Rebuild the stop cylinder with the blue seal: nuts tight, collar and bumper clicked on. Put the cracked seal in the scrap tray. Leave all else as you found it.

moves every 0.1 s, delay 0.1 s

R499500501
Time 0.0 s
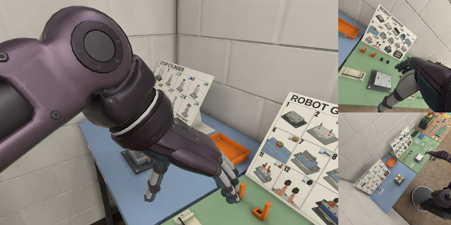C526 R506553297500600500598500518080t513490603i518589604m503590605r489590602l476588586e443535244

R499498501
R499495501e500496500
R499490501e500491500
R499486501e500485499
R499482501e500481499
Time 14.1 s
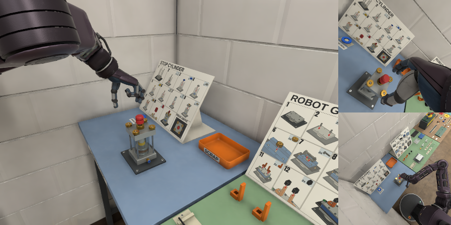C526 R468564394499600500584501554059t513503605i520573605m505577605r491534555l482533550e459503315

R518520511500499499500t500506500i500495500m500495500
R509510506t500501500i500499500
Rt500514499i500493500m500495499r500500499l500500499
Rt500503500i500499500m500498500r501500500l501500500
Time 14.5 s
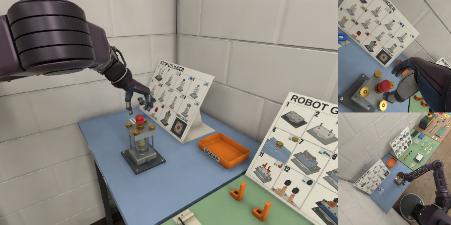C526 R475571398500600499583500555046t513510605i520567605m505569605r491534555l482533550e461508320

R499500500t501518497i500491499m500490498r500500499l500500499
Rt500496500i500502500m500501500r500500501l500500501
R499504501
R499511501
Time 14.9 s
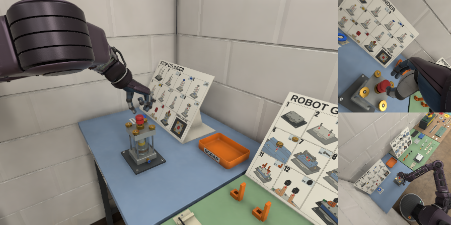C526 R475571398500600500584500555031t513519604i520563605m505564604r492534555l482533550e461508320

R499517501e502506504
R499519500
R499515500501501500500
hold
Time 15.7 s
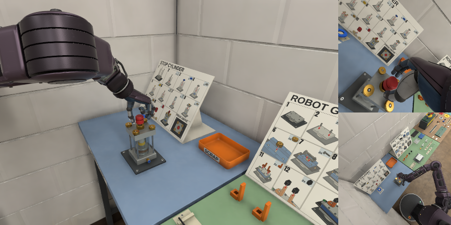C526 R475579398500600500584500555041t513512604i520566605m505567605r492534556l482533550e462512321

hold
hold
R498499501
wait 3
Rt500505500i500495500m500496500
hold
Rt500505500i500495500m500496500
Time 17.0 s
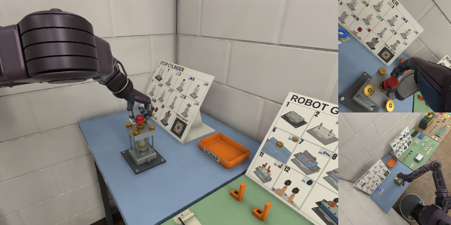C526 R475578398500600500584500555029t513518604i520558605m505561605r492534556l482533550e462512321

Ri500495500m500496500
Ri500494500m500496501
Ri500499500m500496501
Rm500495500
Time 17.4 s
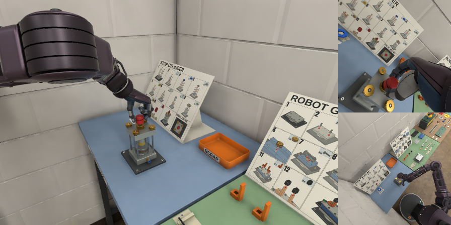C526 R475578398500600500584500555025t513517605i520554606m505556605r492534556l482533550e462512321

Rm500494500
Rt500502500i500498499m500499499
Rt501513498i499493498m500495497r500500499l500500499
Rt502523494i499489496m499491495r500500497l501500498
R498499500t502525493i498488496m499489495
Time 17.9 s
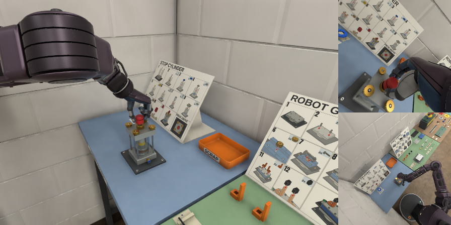C526 R475578398500600500584500555022t513518605i520552605m505553605r492534555l482533550e462512321

R498498500t501519495i498490497m499491496l501500498
R499493500r500500498l501500498
R499488500r500500498
R499484499t501519495m500490496r500500498l500500498
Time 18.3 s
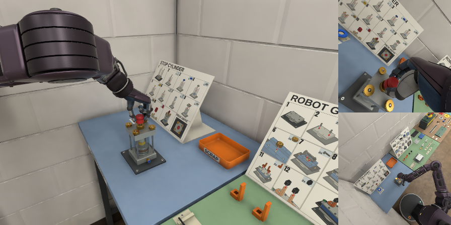C526 R475577398500600500584500555020t513519604i519552605m504553605r492534552l483533547e462511321

R499484499r500500498l500500498
R499483500t501522493i499488496m500489495r500500498
R499484500t501518495i499490497m500491496r500500498l500500498
R499489501i499491497r500501498
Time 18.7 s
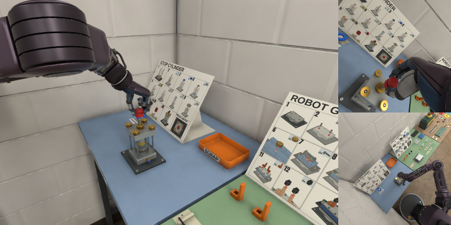C526 R475571398500600500584500555020t513519604i520551605m504552605r492533550l482533545e461509320

Rl500501498
hold
hold
R490499509t501516496i498492497m501493497r499501499l500501499
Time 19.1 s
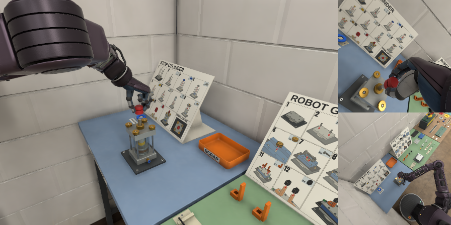C526 R475569398500600500584500555020t512519604i520551605m504552605r492534548l482534543e461507320

R480499519t500514497i499493498e502493522
R468499532t500512497i499494498m500494498
R461500540m500495498r500501499
R456500544t501511497i499495498e498489556
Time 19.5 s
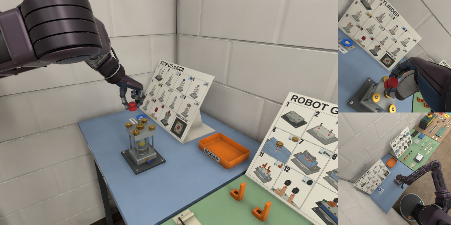C526 R467569406500600500584500555020t512519604i520551605m505552605r491535547l482535543e462505328

R456500544t502513497m500494498e491482561
R457501544t502514497i499494498e483477562
R457505543m499493497e478482562
R461517539e480497557
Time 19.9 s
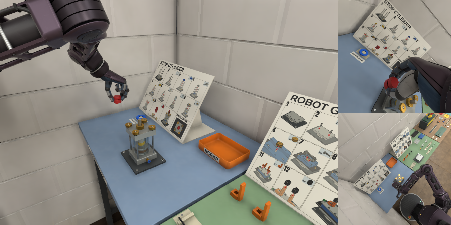C526 R450570424500600500584500555020t512519604i520551605m506553605r491536547l482535543e458499351

R466530533e485515550
R478545522m500494498e492532539
R488554512e498540526
R495559504e501543517
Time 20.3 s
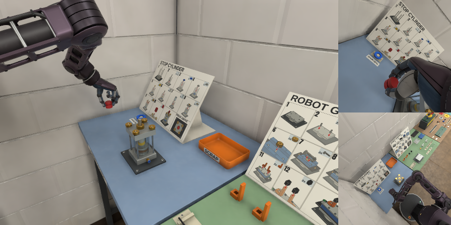C526 R438583435500600499584500554020t512519604i520551605m505552605r491536547l482535543e451503372

R498560500e501544512
R499557499
R499553500
R499540500e500542499
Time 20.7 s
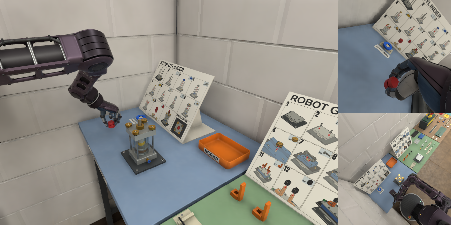C526 R437607436500600500584500555020t512519604i520551605m505553605r491536547l482535543e451521378

R499526499
R500512499
Rt502509498i498496499m500496498
hold
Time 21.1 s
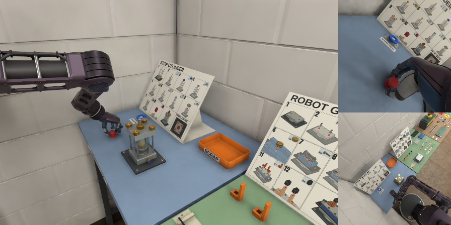C526 R437616436500600500584500555020t512519604i520551605m505553605r491536547l482535543e451533378

hold
Rt500505499i500497499m500498499
Rt499500500i501499500m500500501
Rt499498500i501502500m500502500
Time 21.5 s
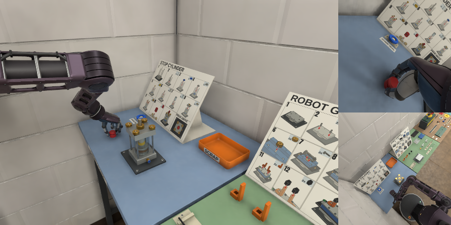C526 R437616436500600500584500555021t513518604i520552605m505553605r491536547l482535543e451533378

Rt500496500i500504500m500504500
Rt500494500i500511500m500510500r500500501l500500501
Rt500496500m500509500r500497503l500499504
Rt500501500i500506500m500505500r500498505
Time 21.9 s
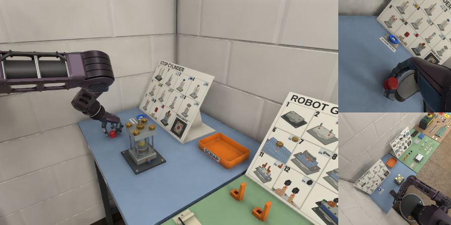C526 R437616436500600500584500555033t513513604i520559605m506560606r492536547l482535543e451533378

Rt500503500r500499503
Rt500503500r500500502l501498503
Rr500500502l501499503
R499494500l501500503
R499482500r500500502l500500501
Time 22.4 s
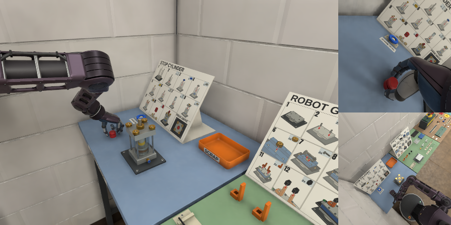C526 R437616436500600500584500555034t513515604i520562605m506563605r492534552l482532548e451533378

R499467500r500500502l500500501
R499453500
R499444500r500500502e503456493
R499441499e502453490
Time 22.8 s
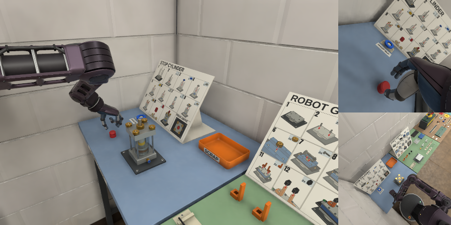C526 R437605436500600500584500555034t513516604i520562605m506563605r492534554l482533550e452525376

R502442495500502500500e500453487
R508445487500506500500e498449482
R515454475500511500500e498452476
R522468464499515500500e499458471
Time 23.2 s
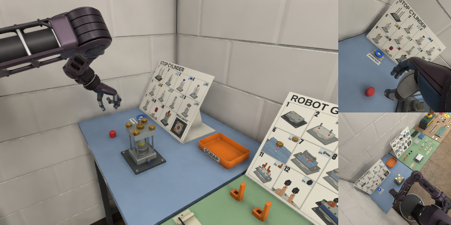C526 R439582433500600501585500552034t513516604i520562605m506563605r492534556l482533550e453506371

R528482457499519501500e498465471
R530493454499521500500e499473472
R530499454500521500500e503486470
R530500454499520500500e507495467
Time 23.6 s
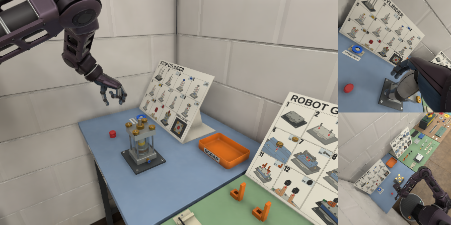C526 R449573418500600501595500531034t513516604i520562605m506563605r492534556l482533550e452492359

R531500454499520500500e508499465
R530501453499521500500e507500464
R529502454500521500500e506502465
R528503455500520500500e505505465
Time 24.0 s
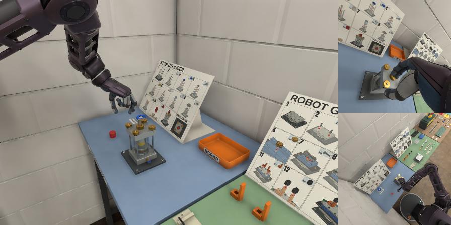C526 R462573400499600501600501503034t513516604i520562605m506563605r492534556l482533550e455491345

R523509463499516499500e505508474
R514517477499510499500e505512489
R506518490499505500500
hold
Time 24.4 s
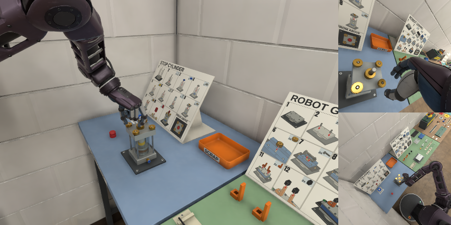C526 R472577385500600501598500481034t513516604i520562605m506563605r492534556l482533550e458494335

hold
R499499501500500499500
hold
hold
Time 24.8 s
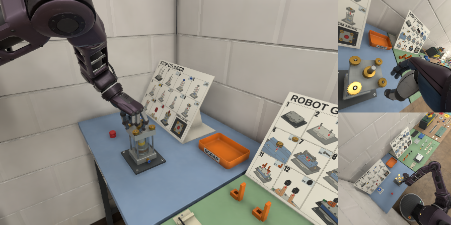C526 R472579384499600500598501480034t513516604i520562605m506563605r492534556l482533550e458495335

R498505501i500499500
R497511500t501512498i499494499m500494498r500500499
R497513500t500503500i500498500m500498500r500501500
R496512500t501517496i499491498m499491497r500500499l500500499
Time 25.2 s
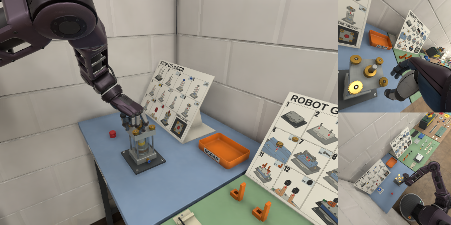C526 R472581384500600500598500480031t513517604i520561605m506561605r492534556l482533550e459497336

R487507500t499496501i500501500m500501501r500500501l500500501
R479503501
R483500510i500504501l500500501e499499515
R493500519i500498500e496495524
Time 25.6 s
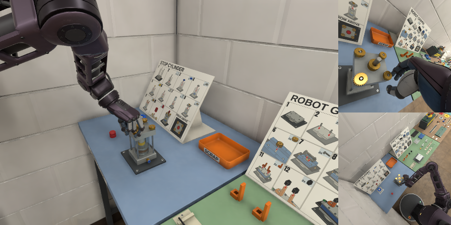C526 R468585384500600500598500479025t513522604i520562605m505558605r492534556l482533550e460499338

R500500527t500499500i501493500e496496526
R506499529i501489499r500500499e497499520
R518499518i501485499
R530500501m501489498
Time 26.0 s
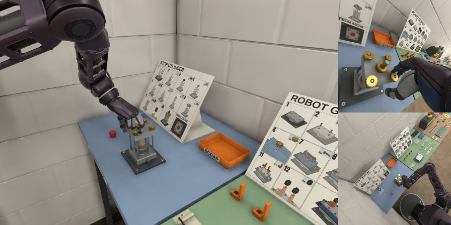C526 R469585390500600500598500478035t512519604i520564606m503569607r492534556l482533551e458498346

R525499485i500499500m500494498
R510499477i500503500m500499499
R497499478m500501500
R490500479
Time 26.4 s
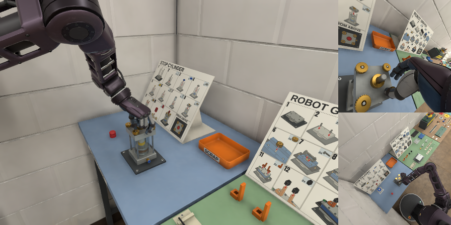C526 R477585389499600501598501480029t518517605i520558605m505559605r492534555l482533551e460499340

R477500486t491505500e497492500
R467500496t489509499e495490516
R474499512t496504499
R489499523t499501499
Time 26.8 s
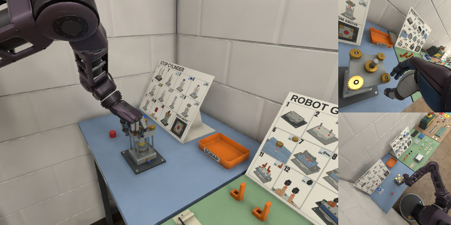C526 R470585383500600501598500480029t513518605i520560605m505560605r492534555l482533551e459496339

R501500528t501499500
R507500529i502491499
R518499517i501488499m501498500
R528500501m502491499
